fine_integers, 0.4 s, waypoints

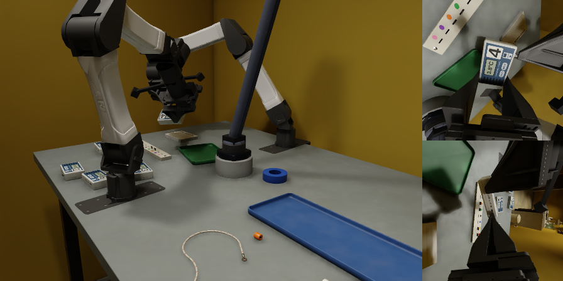R 307 -3 139, -41 69 -59, -21 56 80, 0. L 243 9 125, 21 -55 -81, 43 -69 58, 50. Camera -649 635 346, 73 -63 -27, -65 -76 -1
30666,-299,13938,5501,-25115,-12346,4,24296,930,12524,24298,6525,810,4955

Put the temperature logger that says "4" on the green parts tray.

30475,-193,13844,5388,-25211,-12236,0,24311,937,12530,24305,6513,818,3943
